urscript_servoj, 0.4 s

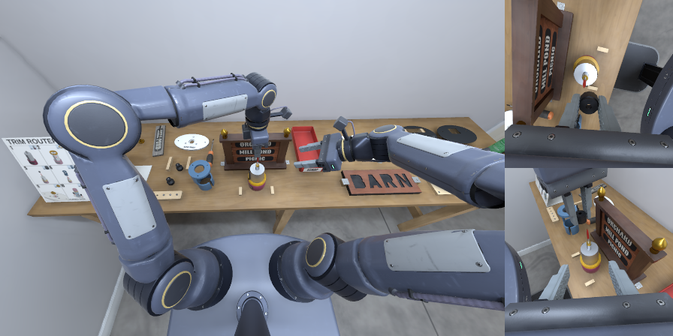R joints 28 -4 8 123 41 58 70, 371 -184 288, 33 71 -62, 91 -42 0, 60. L joints -26 37 21 84 -27 77 151, 423 -41 268, 0 0 -100, -99 -11 0, 27. Torso joints 587. Base. Head -3 56. Camera 43 -5 729, 55 -3 -83, -6 -100 0
servoj([0.4881, -0.0749, 0.1483, 2.1472, 0.7137, 1.0052, 1.2215]) # right
rq_move(117) # right
servoj([-0.4600, 0.6540, 0.3591, 1.4651, -0.4800, 1.3444, 2.6371]) # left
rq_move(193) # left
set_torso([0.587])
set_base([0.000, 0.000, 0.0000])
set_head([-0.0561, 0.9825])

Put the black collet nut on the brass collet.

servoj([0.4885, -0.0755, 0.1477, 2.1477, 0.7141, 1.0064, 1.2204]) # right
servoj([-0.4533, 0.7138, 0.3534, 1.4542, -0.5045, 1.3005, 2.7112]) # left
rq_move(255) # left
